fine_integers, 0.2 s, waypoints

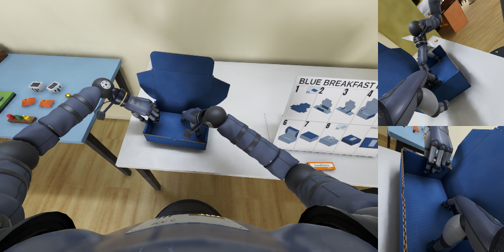R 491 -16 16, 2 1 -100, 79 61 2, 96, tips 17 -7 123, 21 103 125, 4 106 125, -12 105 122, -28 102 104. L 509 163 46, 2 -18 -98, 20 96 -17, 28, tips 15 -26 124, 21 -68 125, 4 -68 125, -12 -69 121, -27 -71 110. Base. Head -1 58. Camera 117 -2 636, 53 -1 -85, -2 -100 0
49141,-1601,1574,13870,28080,287,9600,1677,-705,12296,2087,10345,12499,365,10618,12523,-1249,10456,12199,-2801,10197,10360,50917,16275,4605,3034,30763,-2798,2758,1487,-2578,12400,2088,-6826,12538,379,-6845,12545,-1203,-6911,12130,-2741,-7136,10964,0,0,0,-207,10170

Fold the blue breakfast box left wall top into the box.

49090,-1743,801,13902,28180,38,9557,1676,-601,12297,2086,10449,12461,320,10951,12532,-1238,10447,12190,-2835,10359,10317,51042,16221,4885,2913,30736,-2377,2898,1487,-2478,12400,2088,-6926,12538,379,-6945,12545,-1203,-7011,12130,-2747,-7191,10962,0,1,1,-205,10167
